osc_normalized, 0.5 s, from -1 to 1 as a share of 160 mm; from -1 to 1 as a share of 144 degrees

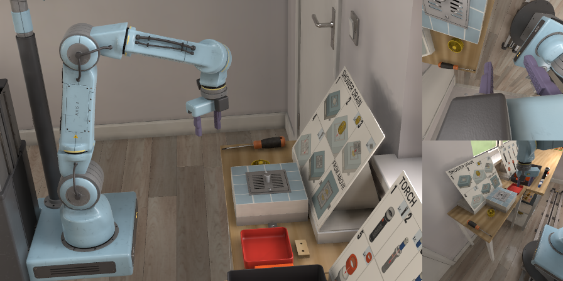R 443 -9 239, 0 0 -100, -85 -53 0, 50. Base. Camera 404 -1583 1078, 1 87 -49, 100 -5 -5

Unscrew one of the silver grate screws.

[0.414, -0.005, -0.216, 0.002, -0.001, -0.364, 0.18, 0.000, 0.000, 0.000]
